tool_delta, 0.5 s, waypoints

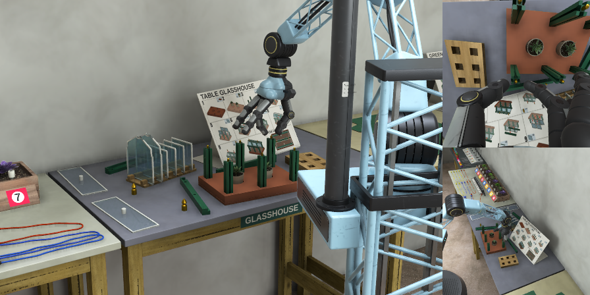R 164 629 2154, -8 100 -4, -90 -9 -43, 28, tips 0 -26 176, 30 115 164, 0 25 178, -30 118 162. Base. Camera 792, 0 31 95, 100 1 0

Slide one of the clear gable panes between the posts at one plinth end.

R494521488500500498489t500506500i500509492m500493500r500507495
